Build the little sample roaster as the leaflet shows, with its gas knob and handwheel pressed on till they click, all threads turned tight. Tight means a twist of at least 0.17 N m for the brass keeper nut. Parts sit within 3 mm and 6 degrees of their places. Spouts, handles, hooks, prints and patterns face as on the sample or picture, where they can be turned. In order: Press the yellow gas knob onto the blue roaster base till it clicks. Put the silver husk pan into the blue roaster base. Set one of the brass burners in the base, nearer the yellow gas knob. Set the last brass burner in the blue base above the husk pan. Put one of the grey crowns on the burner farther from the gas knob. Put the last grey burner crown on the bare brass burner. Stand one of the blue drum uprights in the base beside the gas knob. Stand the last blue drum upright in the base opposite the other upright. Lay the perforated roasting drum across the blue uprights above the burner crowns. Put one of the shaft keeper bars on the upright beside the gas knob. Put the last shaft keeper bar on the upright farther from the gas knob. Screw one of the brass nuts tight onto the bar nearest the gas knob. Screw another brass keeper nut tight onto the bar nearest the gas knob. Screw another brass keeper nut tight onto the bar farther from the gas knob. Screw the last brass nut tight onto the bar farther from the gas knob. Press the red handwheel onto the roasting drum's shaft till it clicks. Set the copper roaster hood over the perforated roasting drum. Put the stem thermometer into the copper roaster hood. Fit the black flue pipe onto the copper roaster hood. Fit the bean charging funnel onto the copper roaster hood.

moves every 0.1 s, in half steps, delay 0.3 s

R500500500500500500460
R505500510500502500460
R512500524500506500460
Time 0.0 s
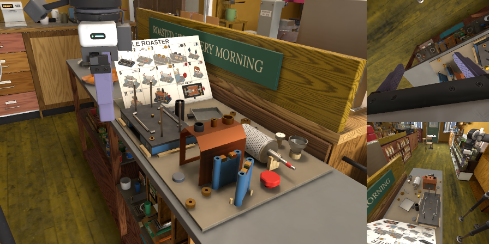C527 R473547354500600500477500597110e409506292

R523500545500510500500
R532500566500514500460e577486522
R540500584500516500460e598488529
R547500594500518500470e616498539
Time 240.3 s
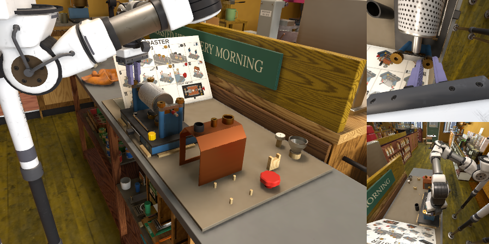C527 R460584485500600500441500419022e511509412

hold
hold
hold
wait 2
R500484500
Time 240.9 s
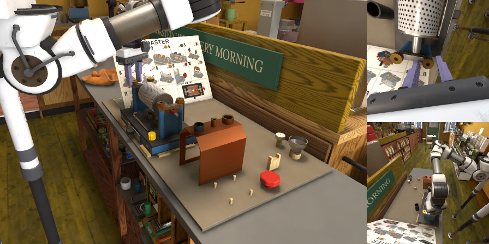C527 R460584485500600500441500420036e511509412

R503466499500498500531
R516452487501494496500
R535450471504488491500e509494454
R561466448504482484500e524516428
R579484434505478482500e523518406
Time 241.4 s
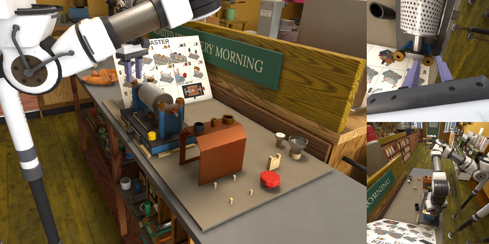C527 R461580485500600500441501419036e511507411

R588496427503476482500e517506391
R589498425503476482500
R589500425503476482500
R589500425505478482500
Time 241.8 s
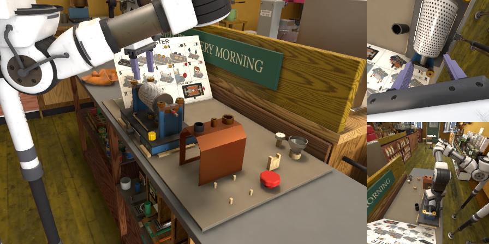C527 R471574477509600504450508414067e514508398

R589500425503478482500
R587500424503478482500
R587498424501478481500
R585498424501478481500
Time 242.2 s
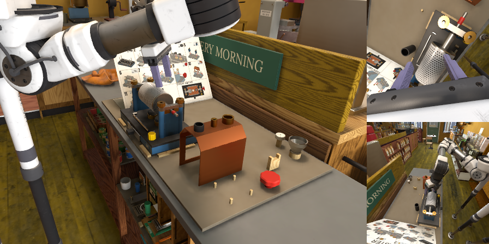C527 R491574460521597510469516406067e514509374

R584498421500478478500
R582500420500478478500
R583500418499478480500
R581498418499478480500
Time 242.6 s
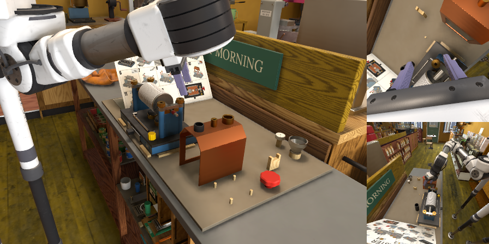C527 R509573445531594515486520403067e508512350

R581498418500480478500
R579498417498480478500
R577498416498480478500
R576496414498480478500
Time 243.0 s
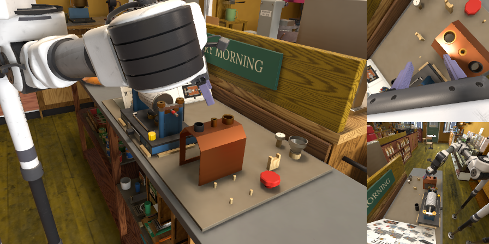C527 R525573429541589521504521402067e496517328

R576496414496480477500
R576498414496480477500
R575508417496480477500
R571522420496480477500
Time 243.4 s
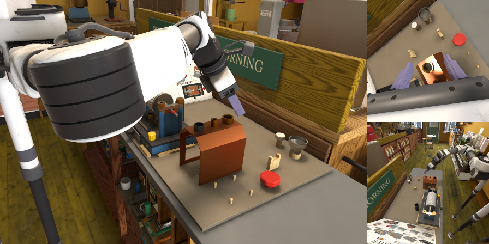C527 R541572412551582527520518404067e481524313

R558550434496482477500
R542578452496482477500
R524600477495486481500
R511608494496488483500e482578497
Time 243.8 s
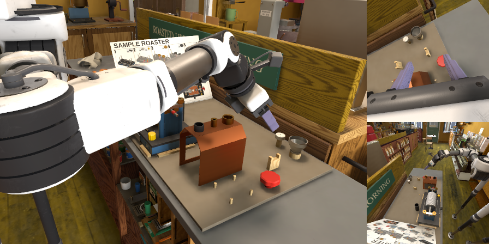C527 R556575396559574532536511407067e468532304

R503604503497492486500e486576503
R502592501496494488500
R505568504
R507548503499498497500
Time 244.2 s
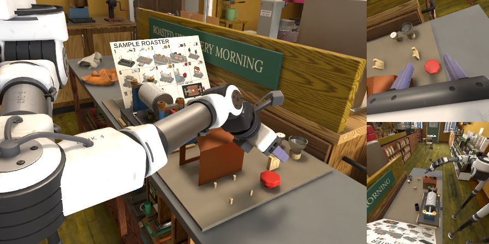C527 R560595392565567537546504411067e462547302

R505524504
hold
hold
hold
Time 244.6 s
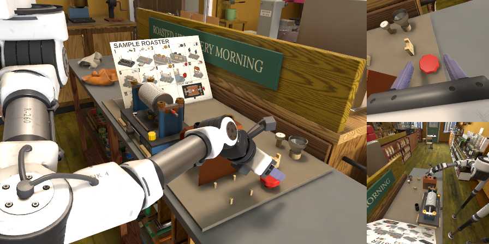C527 R561608392567564537548500412067e461559304

R504508501
R507518505500498500500
R512530509
R511536511500496500500
R512532509
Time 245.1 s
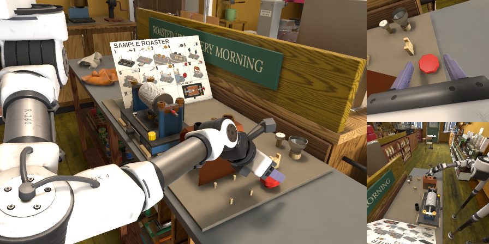C527 R561608393567564537548500412067e461560304

R509524505498498499500
hold
hold
R500500500
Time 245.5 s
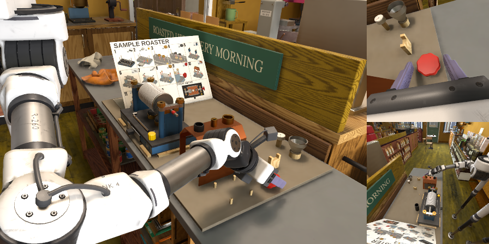C527 R564615394566564539550500414067e463564306

R500500500500500500460
R500500500500500500460
R500500500500500500460
hold
R500500500500500500460
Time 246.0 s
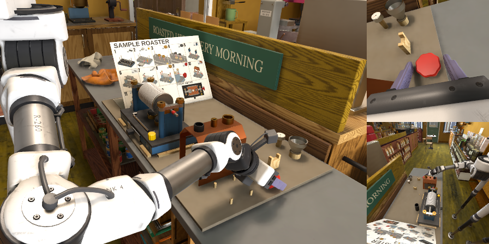C527 R564616395566564538550500414067e464565306

R500500500500500500490
R500500500500500500490
R500500500500500500490
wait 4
R493484495
R488466493e492468486
R488438493
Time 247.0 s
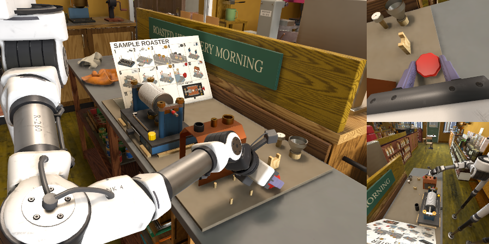C527 R564616395566564538550500414051e464565306

R493416497
R496396499
R498386499501500503500e506414490
R500384500504502506500e508406495
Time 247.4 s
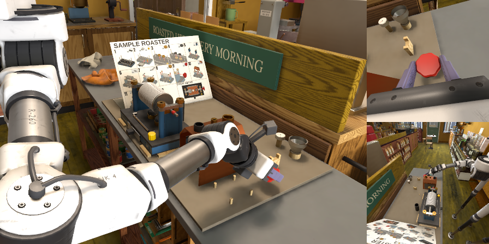C527 R562608394566564538550500414051e463560304

R497386501508506514500
R489396506518514526500
R475412514525520540500
R456440526528526549500
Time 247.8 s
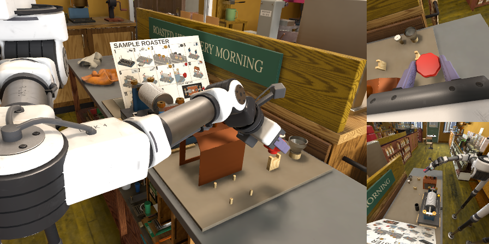C527 R562586393565566539549502413051e464544302

R437466536526528555500
R424488541525532557500
R418498546525532557500
R416504547523532556500
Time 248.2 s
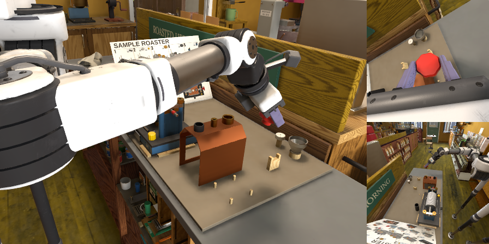C527 R555570397551576541531528409051e466530303

R416504547521532557500e512480509
R416502547516534558500
R416500547514534559500
R416502547511534560500
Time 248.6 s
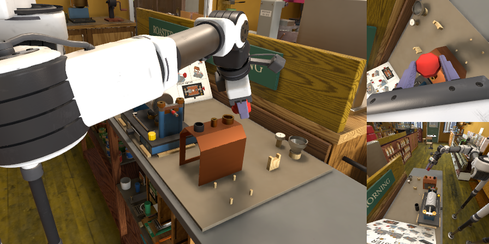C527 R539570405529584545496548413051e468526305

R416504545511534560500
R420512542507534560500
R427522538505534560500
R444546530503534559500
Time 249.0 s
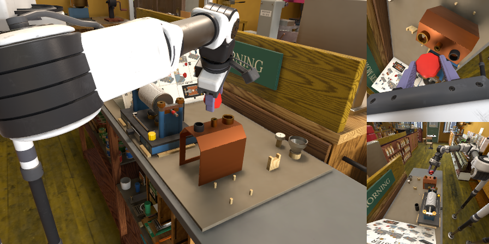C527 R524570413508587549460547421051e471521308

R457568522501532558500
R475584516500528551500
R485584511497522542500
R488562515499514525500e522536509
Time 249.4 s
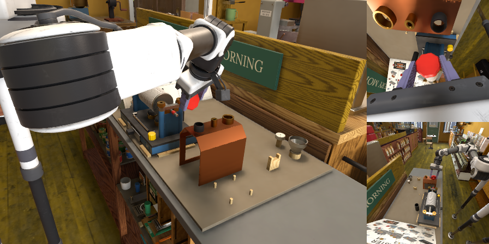C527 R508576421481583553424522439051e476521310

R486534518499508513500e519522512
R491510513499502504500
R498502506
R502500501500500500500
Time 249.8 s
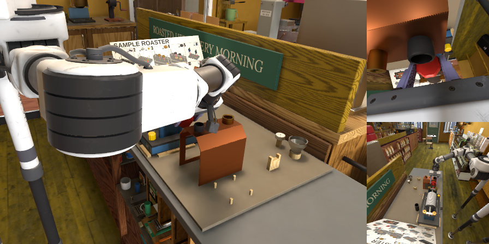C527 R505590424468577556414501449051e481529312

R500500500
hold
R497500501
R496500505
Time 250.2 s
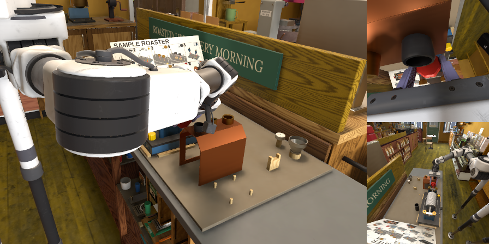C527 R504591426467577555413500450051e483529313

R495500507
R495500507
R495500509
R494500510
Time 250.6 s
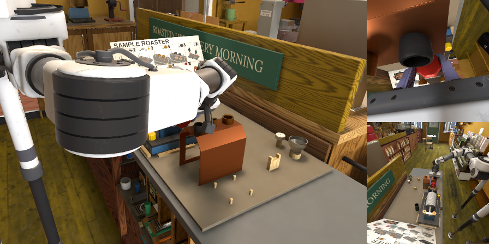C527 R503591426468577556413500450051e483530313

R494500510
R494500510
R493500512
R493500512
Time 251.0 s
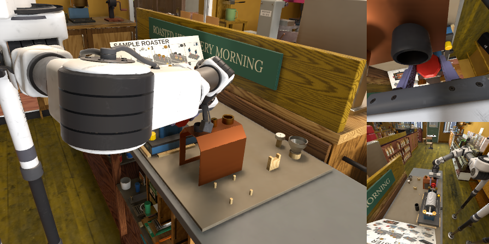C527 R502591428468577555413500450051e484529314

R494500510
R497498507
hold
R499498504
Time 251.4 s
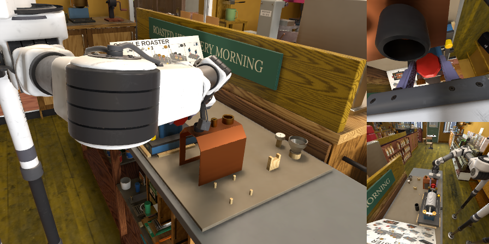C527 R501592430468577555413500450051e485529315

hold
hold
R500498500
R501498496500500500500
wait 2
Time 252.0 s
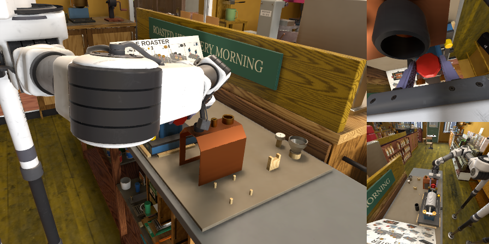C527 R501592430467577555414500450051e486528316

hold
R501500498500500500514
hold
hold
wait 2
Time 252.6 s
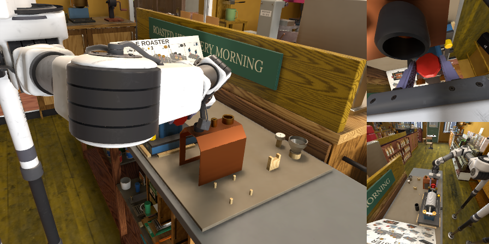C527 R501591430467577555414500449051e485528316

hold
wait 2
R505490493
R510478485498500499500
R523466473491500495500
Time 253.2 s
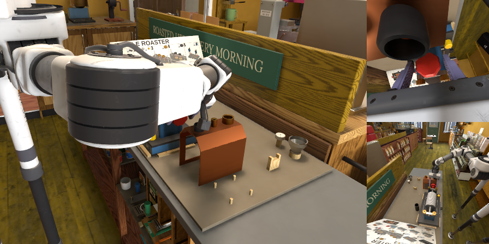C527 R501591430467577555414500450065e485528315

R535460464479500488468
R549458461465500480500e501406526
R558460460454500474500e512410541
R563464458449500472500e522440543
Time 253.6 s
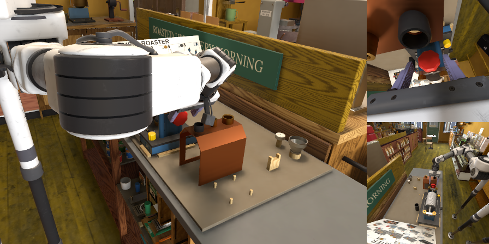C527 R503588427468578554414500450065e484525315

R563466458449502472500e530470539
R560470461453502473500e534490535
R551478468460502476500e532500529
R532498478474500484500e524506522
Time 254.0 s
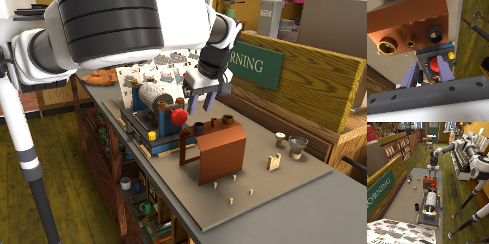C527 R516579418485596525414499450034e485510321

R517514489486500492500e515504512
R504516495494500498500
hold
hold
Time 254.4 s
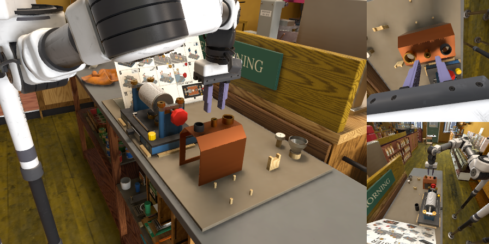C527 R525576412499600502413500451033e491509327

hold
R500510500
R500520500
R501532498
R501536498
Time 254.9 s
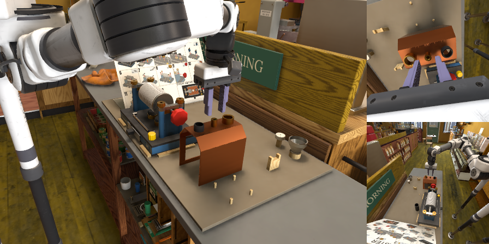C527 R525577412500600500413500451033e492509328

R499534497
R498524499
R500512500
R500504500
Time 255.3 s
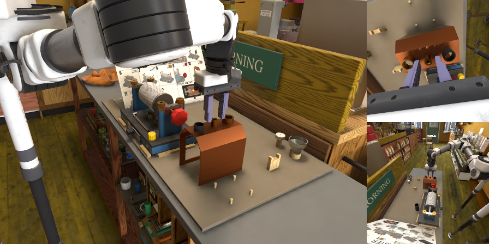C527 R525583412500600500413500451033e493511328

hold
R500500500500500500467
hold
hold
hold
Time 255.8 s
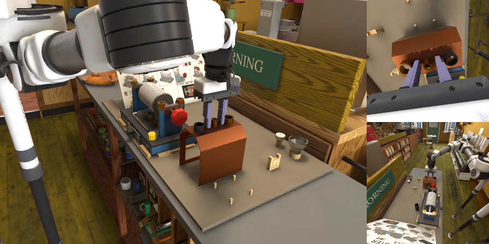C527 R525586411500600500413500451033e493513327

hold
hold
hold
hold
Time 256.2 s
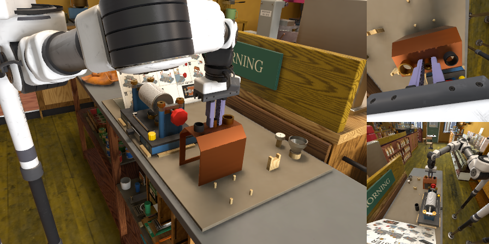C527 R525586411500600500413500451017e493513327

R500482500
R500462500500498500500
R500430500500490500500
R499406502500480500500e493490497
R500388500499472497500e497502497
R499382502501468498500e499496502
R495380507500464500500
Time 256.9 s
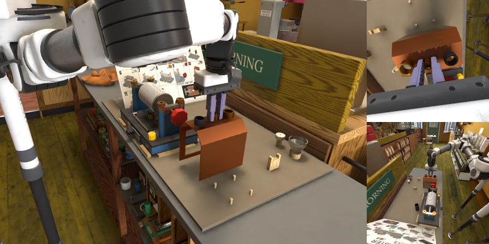C527 R525580412499600500414500448017e492510327

R485382516500458500500
R472396534498450499500
R458414554500444500500
R441444574500440500500
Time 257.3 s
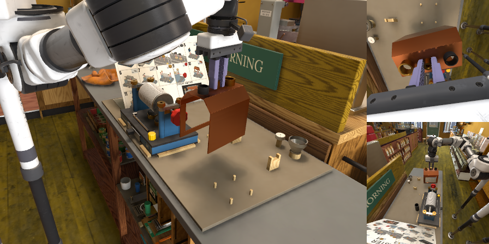C527 R525557412500600500427500431017e492508328

R431472585500440500500
R426492592500442500500e547496574
R425498593500442500500
R425500593500442500500
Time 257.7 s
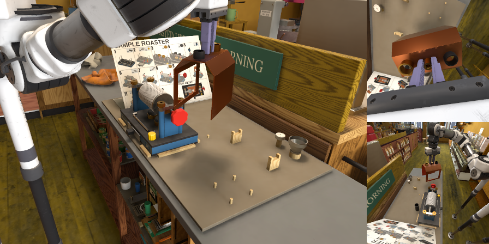C527 R517539422500600500457500409017e495501336

R425498593500444500500
R425498593500444500500
R426500592500444500500
R430504587502448501500e524502604
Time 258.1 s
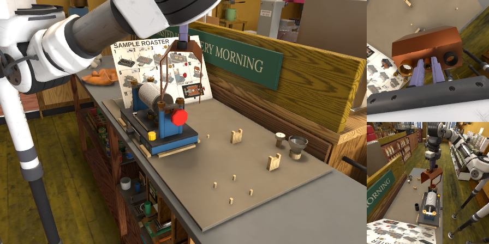C527 R502538440500600499497499400017e504500352

R438508577502454501500
R458514552500468500500
R476518529500482500500
R492514510
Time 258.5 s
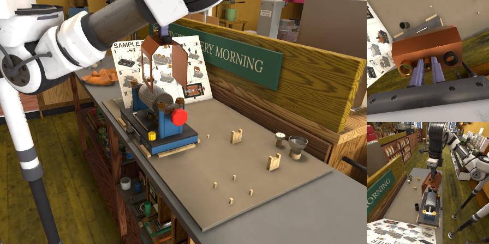C527 R487539458500600499535499406017e510498373

hold
hold
hold
R501510498
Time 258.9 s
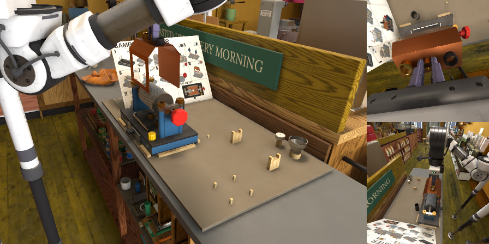C527 R481542466500600499549499413017e511500382

R501524498502500501500
R501544498
R501556498
R501570498
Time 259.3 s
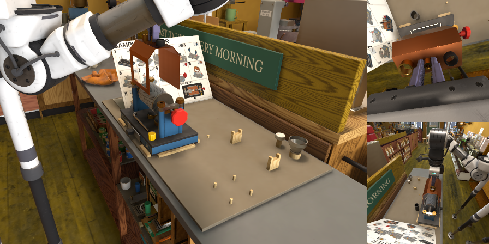C527 R481544465500600499549499413017e511500382

R500576500
R502576501e515536501
R502570501e514538503
R500556500e510528502
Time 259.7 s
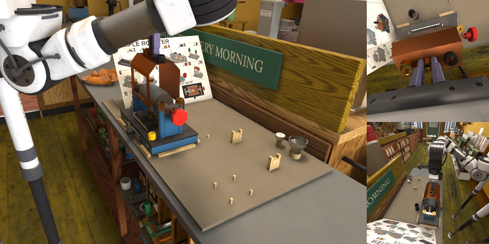C527 R481556465500600500550500413017e513505381

R498540499
R498518499
R500506500
hold
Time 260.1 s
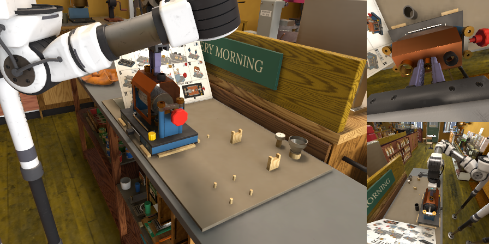C527 R482570465499600500549500413017e516512381

hold
hold
R500500500
R500504500501502498500
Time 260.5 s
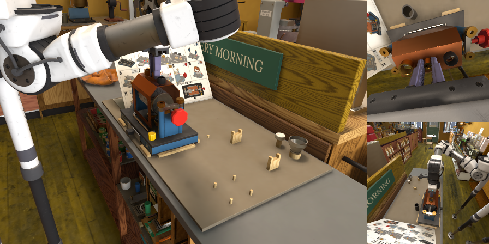C527 R481571465499600500550500413017e516513381

R500508500
R500510500
R498510499
R498510499
R500510500
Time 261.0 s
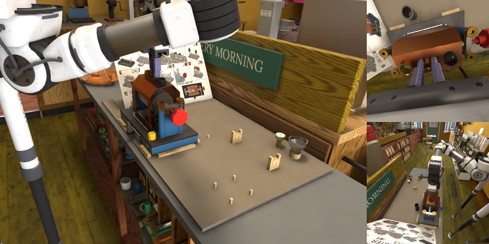C527 R482573465500600500549500413017e516513381

R500510500
hold
hold
hold
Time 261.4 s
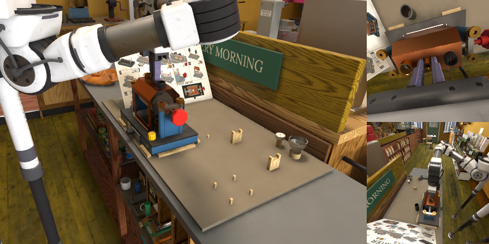C527 R481575465500600500549500413017e517514382

R500500500500500500514
hold
hold
hold
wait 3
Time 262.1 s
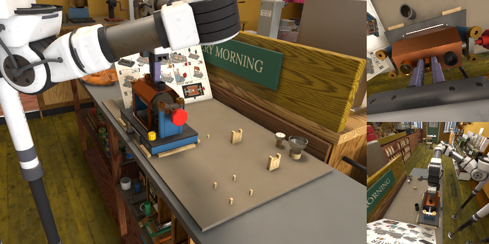C527 R481576465500600500549500413017e517514382

hold
R500484500
R505468498500502500500
R533464491500510500500
R567476481500520500518
R597490475500530500500
